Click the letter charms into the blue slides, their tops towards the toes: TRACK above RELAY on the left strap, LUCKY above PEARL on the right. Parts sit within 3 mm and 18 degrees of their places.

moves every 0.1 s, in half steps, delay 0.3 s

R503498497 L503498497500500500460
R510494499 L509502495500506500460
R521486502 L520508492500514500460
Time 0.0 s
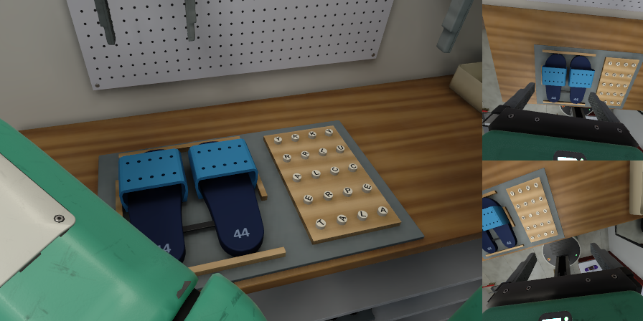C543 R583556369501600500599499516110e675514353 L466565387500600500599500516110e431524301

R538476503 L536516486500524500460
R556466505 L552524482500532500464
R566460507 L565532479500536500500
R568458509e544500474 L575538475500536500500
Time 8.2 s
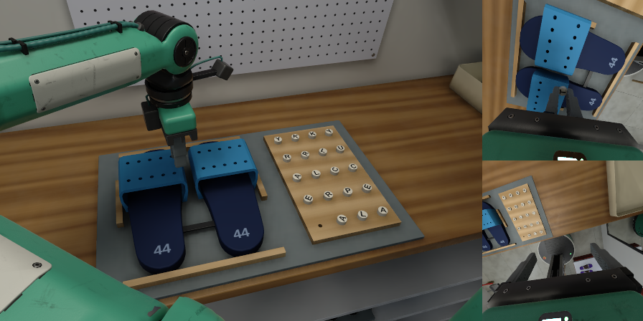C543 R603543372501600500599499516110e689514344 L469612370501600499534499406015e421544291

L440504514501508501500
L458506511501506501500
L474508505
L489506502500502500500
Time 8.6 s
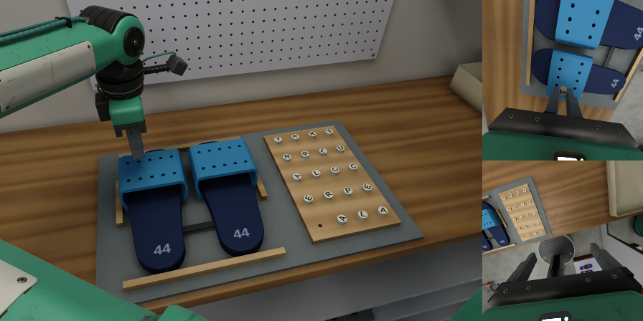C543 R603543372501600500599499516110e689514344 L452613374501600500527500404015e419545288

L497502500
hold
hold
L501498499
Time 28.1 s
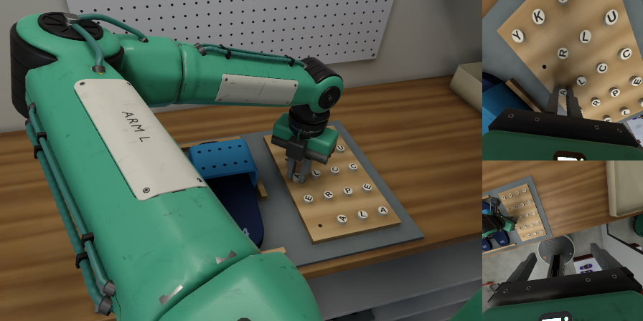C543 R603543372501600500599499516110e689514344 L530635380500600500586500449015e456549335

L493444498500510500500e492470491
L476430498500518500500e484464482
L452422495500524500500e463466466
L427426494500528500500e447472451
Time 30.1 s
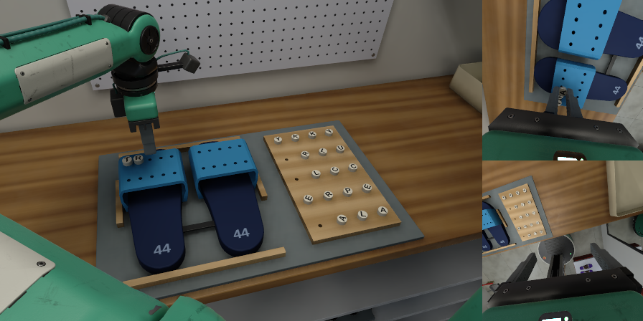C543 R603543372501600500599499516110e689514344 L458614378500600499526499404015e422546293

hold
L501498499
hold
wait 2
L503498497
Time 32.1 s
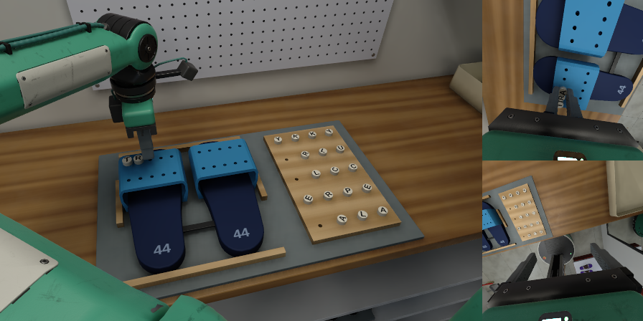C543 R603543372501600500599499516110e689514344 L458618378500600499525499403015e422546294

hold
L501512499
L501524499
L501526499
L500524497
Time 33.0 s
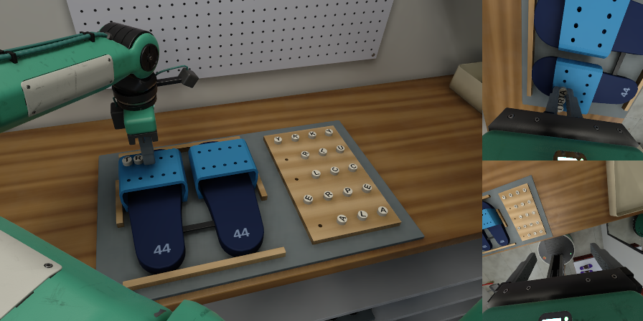C543 R603543371501600500599499516110e689514345 L458620378500600500525500403015e422547294

hold
L503492497
hold
hold
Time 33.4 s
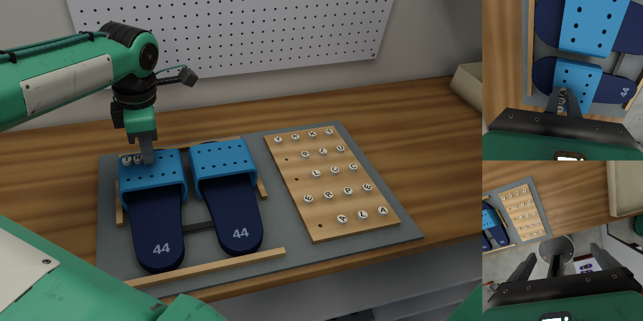C543 R603543372501600500599499516110e689514344 L458620378500600500525500403015e422547294

hold
hold
hold
L503498497
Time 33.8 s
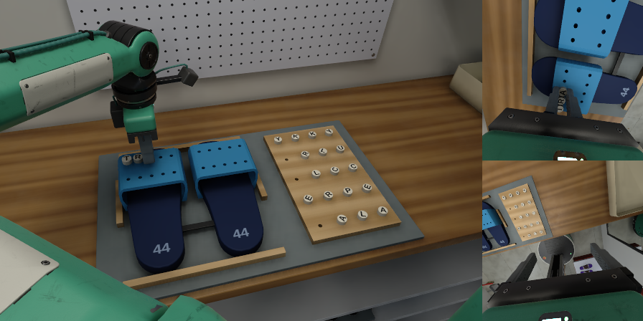C543 R603543372501600500599499516110e689514344 L458620378500600500525500403015e422547294

L503500497
L503502497
L504500499500500500513
hold
L503500497
L500500497
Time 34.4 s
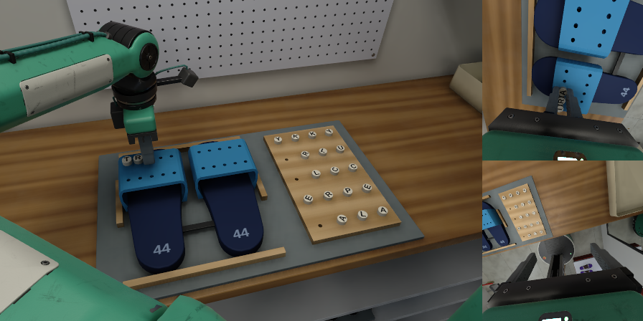C543 R603543372501600500599499516110e689514344 L458620378500600500525500403015e422547294

L500498497
L501486499
L504476499
L523472501500496500500
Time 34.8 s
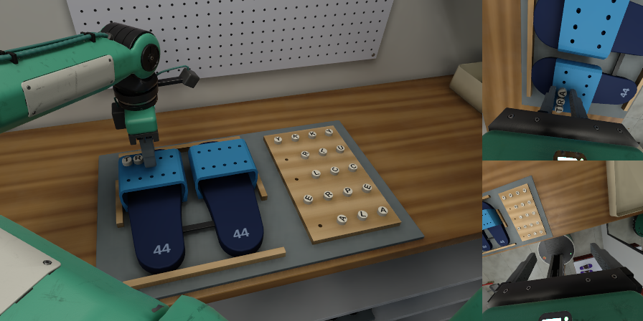C543 R603543372501600500599499516110e689514344 L458620378500600500525500403028e422547294

L547474501500490500500e513482523
L575480505500482500500
L593486507500478500500
L603494509500478500500
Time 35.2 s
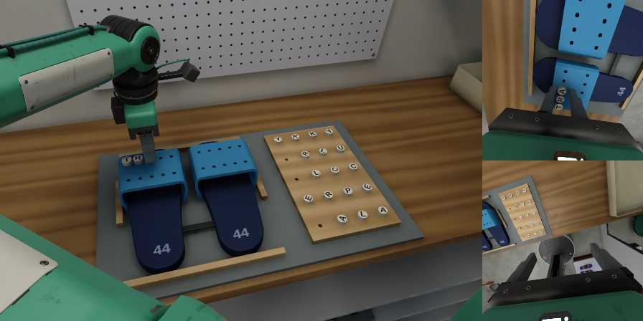C543 R603543372501600500599499516110e689514344 L461616378500600500527500404028e423545295

L606498506500478500500e540492564
L607502507500478500500e545490567
L607502507500478500500e550488566
L609506506500478500500
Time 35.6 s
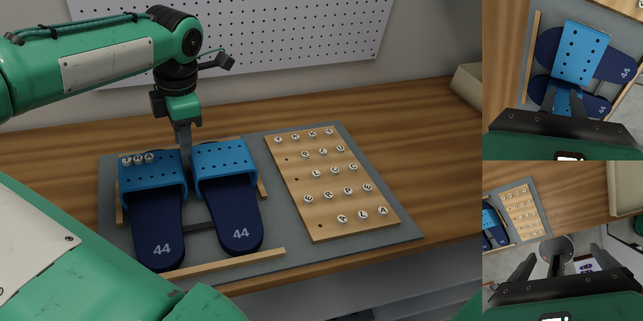C543 R603543372501600500599499516110e689514344 L477614380500600500539500408028e427543303

L609506509500478500500
L607510507501478499500
L604512507501476499500e562502562
L604516507500478500500e572498564
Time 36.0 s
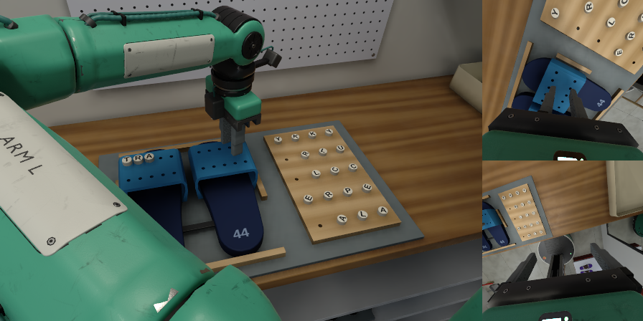C543 R603543372501600500599499516110e689514344 L500615381500600500554500416028e437541316

L604518507500478500500
L606524506500478500500
L602528507501478499500
L593536507501478499500e577522549
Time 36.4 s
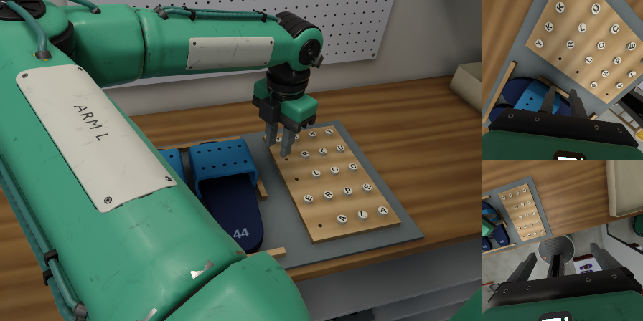C543 R603543372501600500599499516110e689514344 L522618383500600500567500426028e450541329

L578542505501478499500e569524540
L552544504501482499500e550526528
L527542500501488499500e528526515
L510530499500492500500
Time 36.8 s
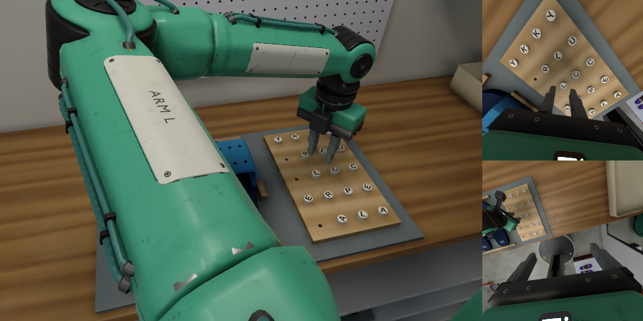C543 R604543372501600500599499516110e689514344 L543624385500600499578500437028e466544340

L501518499500494500500
L499510499
hold
L499500499
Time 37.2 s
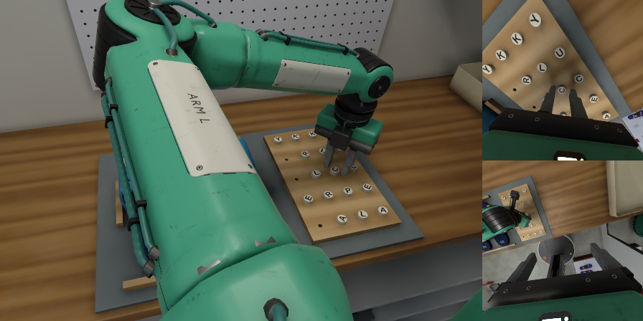C543 R604543372501600500599499516110e689514344 L551633386500600499584500446028e474549344

hold
hold
hold
hold
L494498497
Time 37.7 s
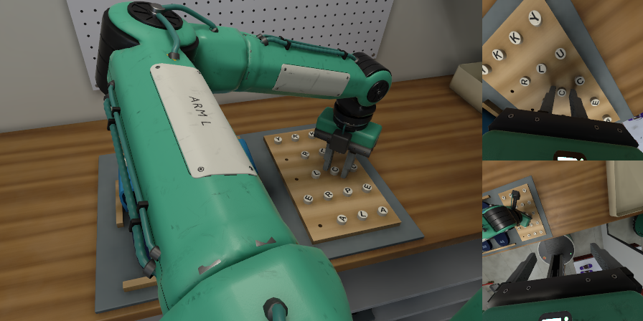C543 R604543372501600500599499516110e689514344 L551635386500600500585500447028e474550344

hold
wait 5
L499498499500500500472
hold
hold
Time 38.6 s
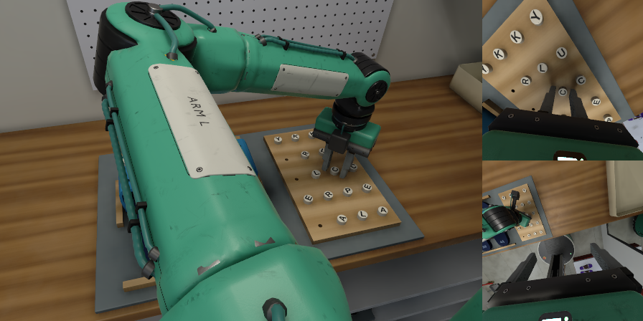C543 R604543372501600500599499516110e689514344 L551635386500600500585500447028e473550344

hold
L500494497
L500482497
L494464497501502499500
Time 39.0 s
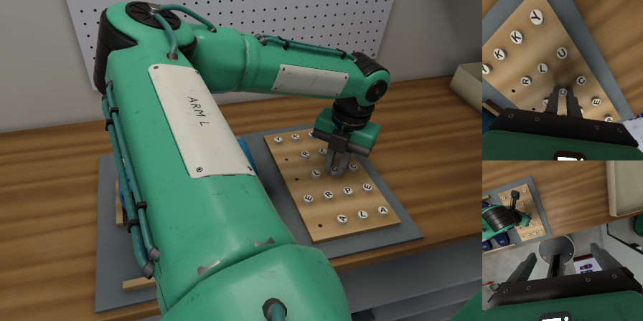C543 R604543372501600500599499516110e689514344 L551635386500600499585500447016e473550344

L483448496501508499500
L462442494500516500500
L434440493500522500500e446466468
L410448491500524500500
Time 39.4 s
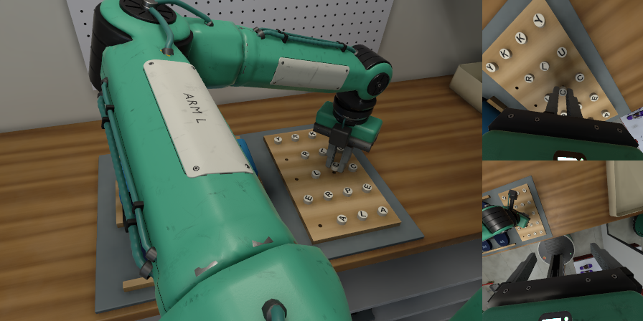C543 R604543372501600500599499516110e689514344 L550628386500600500584500445015e471547343

L396456490500524500500
L392468488497524500500
L390474490499524501500e429492443
L389480488500524500500e430496439
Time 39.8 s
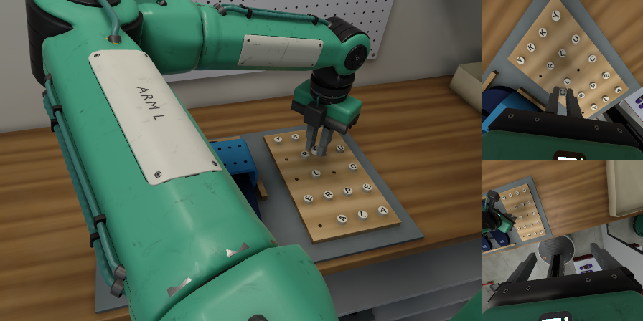C543 R604543372500600500599500516110e689514344 L536619384500600500575500433015e461541337

L387482490500526500500e435498438
L386486488500526500500e440504438
L386490488500526503500e446504438
L386494488500524503500
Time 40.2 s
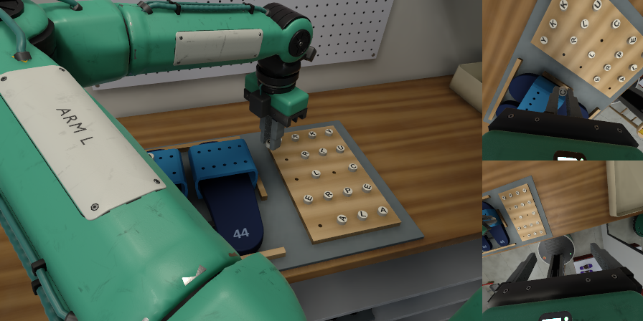C543 R603543372501600500599499516110e689514344 L509613383501600500560499420015e442540321

L389494491500524500500
L391498491500524500500
L399502490500524500500e468510451
L413506491500522500500e476504459
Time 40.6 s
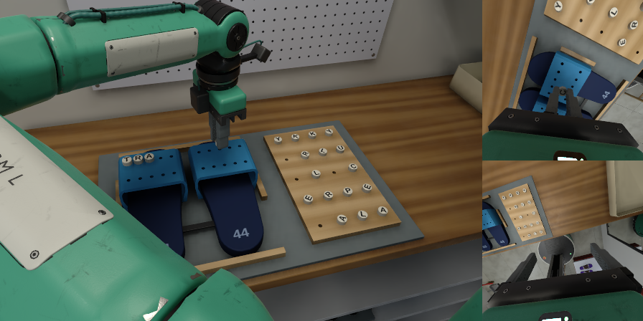C543 R603543372501600500599499516110e689514344 L488612381500600500546500411015e433541311

L431508493501520501500e483506470
L455508495501514501500
L475508496501508501500
L487506498500504500500
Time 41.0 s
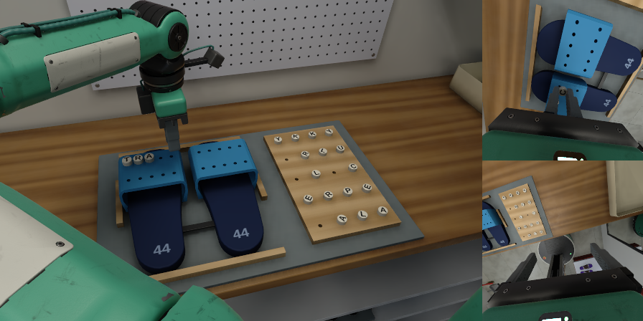C543 R603543372501600500599499516110e689514344 L466613379501600500529500404015e424544298

L496504498
hold
hold
hold
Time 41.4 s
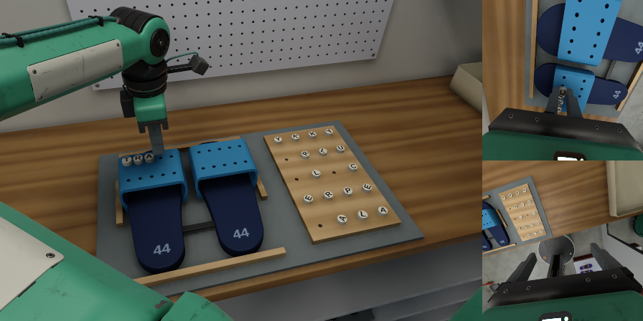C543 R603543372501600500599499516110e689514344 L462615379501600500525500403015e423545296

L500498497
hold
L503498497
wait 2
L501498499
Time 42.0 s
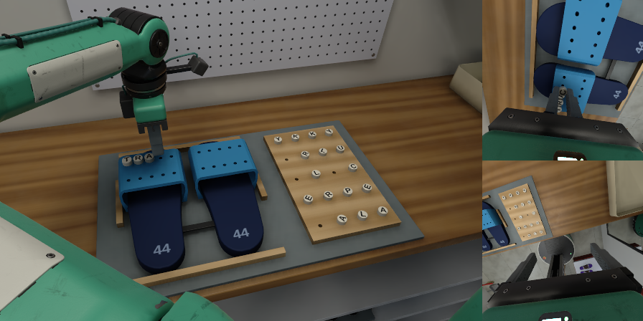C543 R603543372501600500599499516110e689514344 L462615379500600500525500403015e423545296

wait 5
L501508499
L501516499
L501522499
L501520499
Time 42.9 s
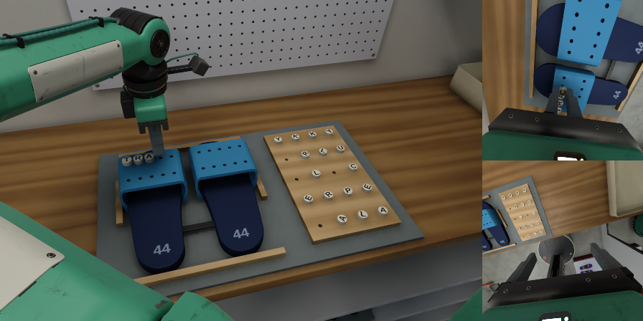C543 R603543372501600500599499516110e689514344 L463615379500600500525500403015e423545296

L500512497
hold
hold
L501514499
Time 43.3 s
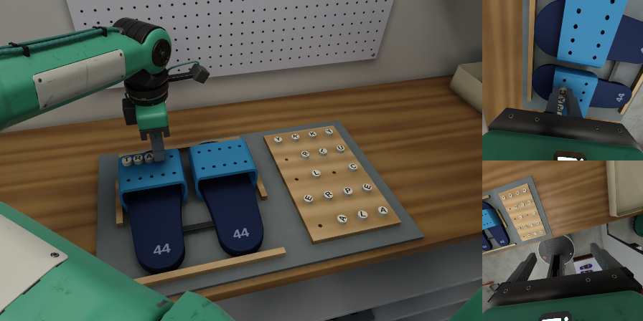C543 R603543372501600500599499516110e689514344 L463620379500600500525500403015e423547297

L500524497
L500526497
L500524497
L500510497497502500500
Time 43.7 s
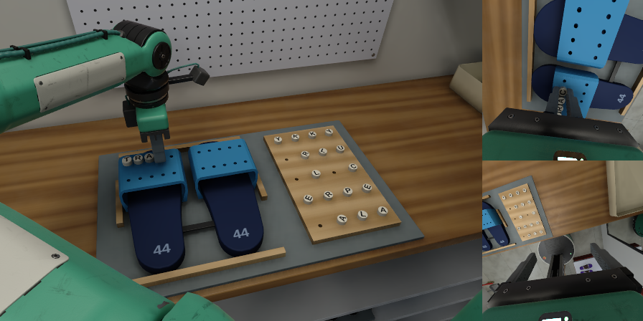C543 R603543371501600500599499516110e689514345 L463620379500600501525501403015e423547297

L500496497
L500492497
hold
hold
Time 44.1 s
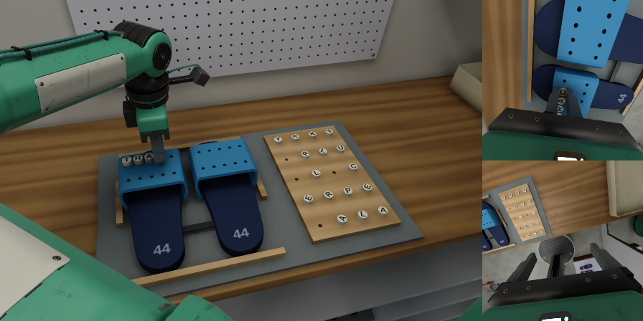C543 R603543372501600500599499516110e689514345 L463620379500600500525500403015e423547297

L503492497
hold
hold
hold
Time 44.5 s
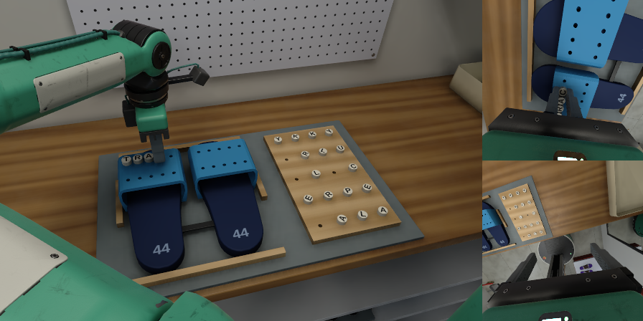C543 R603543372501600500599499516110e689514344 L462620379500600500525500403015e423547296

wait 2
L503498497
L503500497
L503502497
L503500497500500500513
hold
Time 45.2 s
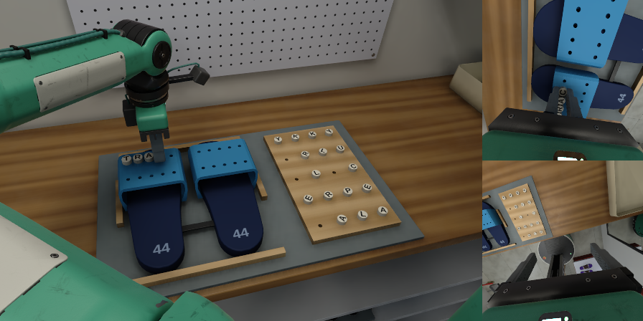C543 R603543372501600500599499516110e689514344 L463620379500600500525500403015e423547297

L501500499
hold
L501496499
L500486497
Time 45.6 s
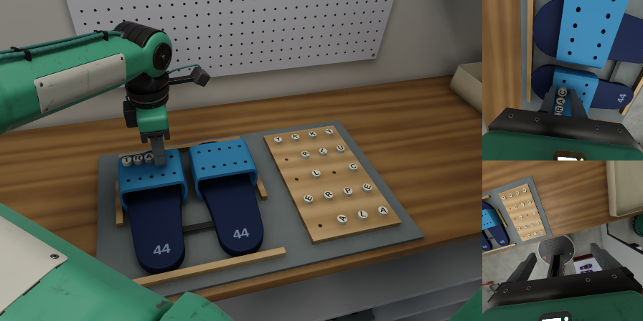C543 R603543372501600500599499516110e689514344 L463620379500600500525500403028e423547297

L504478499
L520472506500502500500e511484517
L540472517500506500500
L564478528500508500500
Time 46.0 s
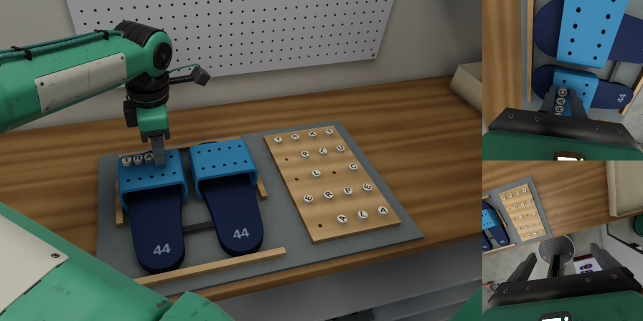C543 R603543372501600500599499516110e689514344 L463619379500600500525500403028e423547296

L581488535500510500500
L592494541500510500500e549490574
L593498542500510500500
L594500544501510501500
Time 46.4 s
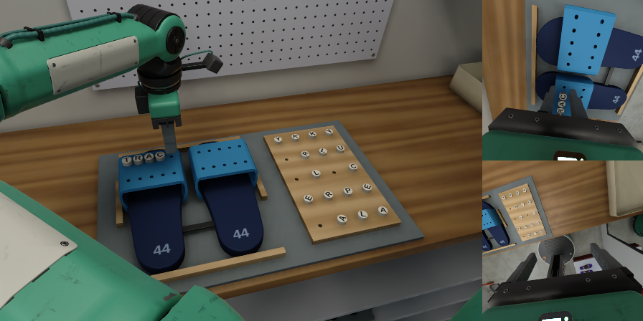C543 R603543372501600500599499516110e689514344 L470615382500600500521500402028e426544302

L596504542501510501500
L593508542500510500500e566500569
L593512542500512500500
L593514542501512499500
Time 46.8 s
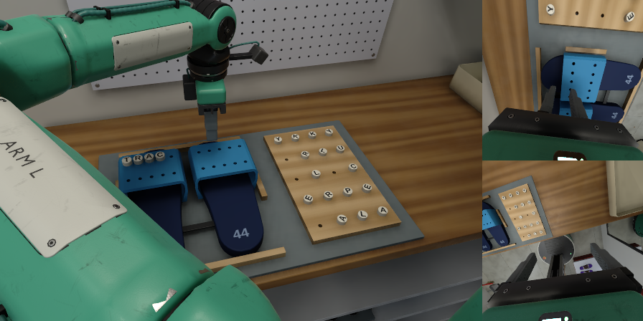C543 R603543372501600500599499516110e689514344 L489614392500600500514500401028e437543317

L592518541501510499500
L592526541501510499500e580522560
L588532539500510500500e583520554
L579540536501510501500
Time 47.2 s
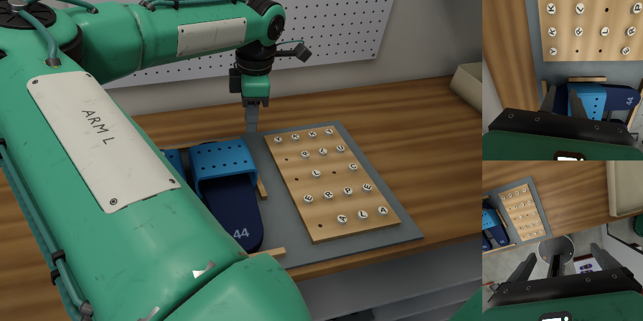C543 R603543372501600500599499516110e689514344 L509617401500600499506499400028e451544330

L564546528503510500500
L540548517501508499500
L519542509501506499500
L507532502
